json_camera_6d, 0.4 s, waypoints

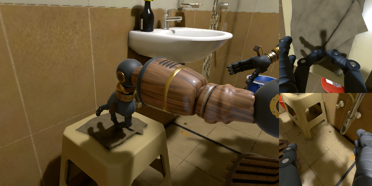R 504 -91 940, -85 51 15, -13 -47 87, 126, tips 0 -75 145, 23 74 147, 0 74 147, -23 74 147. L -78 108 666, -23 70 68, 74 58 -34, 0, tips 0 10 145, 23 -78 145, 0 -4 147, -23 -77 145. Camera 881, 3 -91 -41
{"right": {"position": [0.504, -0.091, 0.940], "rotation": [-0.517, -0.716, -0.470, -0.135, -0.474, 0.870], "gripper": 0.126, "thumb": [0.000, -0.075, 0.145], "index": [0.023, 0.074, 0.147], "middle": [0.000, 0.074, 0.147], "ring": [-0.023, 0.074, 0.147]}, "left": {"position": [-0.078, 0.108, 0.666], "rotation": [0.630, -0.428, 0.648, 0.743, 0.576, -0.342], "gripper": 0.000, "thumb": [0.000, 0.010, 0.145], "index": [0.023, -0.078, 0.145], "middle": [0.000, -0.004, 0.147], "ring": [-0.023, -0.077, 0.145]}}

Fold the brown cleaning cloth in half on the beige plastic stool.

{"right": {"position": [0.504, -0.091, 0.940], "rotation": [-0.517, -0.716, -0.470, -0.134, -0.474, 0.870], "gripper": 0.126, "thumb": [0.000, -0.075, 0.145], "index": [0.023, 0.074, 0.147], "middle": [0.000, 0.074, 0.147], "ring": [-0.023, 0.074, 0.147]}, "left": {"position": [-0.073, 0.109, 0.664], "rotation": [0.628, -0.415, 0.658, 0.738, 0.584, -0.337], "gripper": 0.000, "thumb": [0.000, -0.023, 0.123], "index": [0.023, -0.078, 0.145], "middle": [0.000, 0.043, 0.106], "ring": [-0.023, -0.077, 0.145]}}
